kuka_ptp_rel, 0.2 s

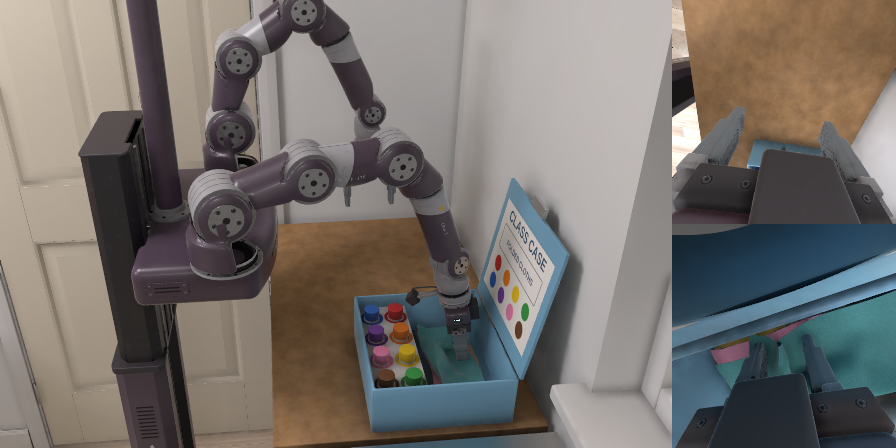R joints -11 74 2 83 -18 12 37, 534 -107 30, 17 -3 -98, -14 -99 1, 45. L joints 4 11 34 111 0 25 86, 374 212 234, 1 0 -100, 100 0 1, 93. Torso joints 880. Base. Camera 168 -1273 1009, 7 87 -49, 100 -9 -1

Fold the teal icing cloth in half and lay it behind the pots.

R: PTP_REL {A1 -0.05, A2 0.20, A3 -0.09, A4 -0.21, A5 0.34, A6 0.16, A7 -0.28}
R: GRIP(41.1)
